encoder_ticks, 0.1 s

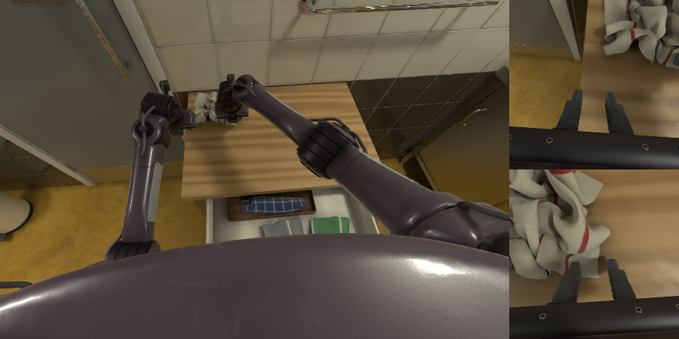R joints 57 -8 -49 30 -34 -53 75, 695 13 151, 40 -1 -91, 0 -100 1, 34. L joints 17 2 -6 91 -11 -82 17, 616 182 210, 44 0 -90, -1 -100 0, 29. Torso joints 767. Base. Camera 121 -6 784, 47 -5 -88, -11 -99 0
2700,1962,1485,2387,1659,1446,2901,34,2240,2075,1976,3086,1928,1121,2238,29,767,0,0,2048

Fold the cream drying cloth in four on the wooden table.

2700,1960,1485,2383,1661,1447,2900,34,2240,2076,1976,3086,1928,1121,2238,29,767,0,0,2048
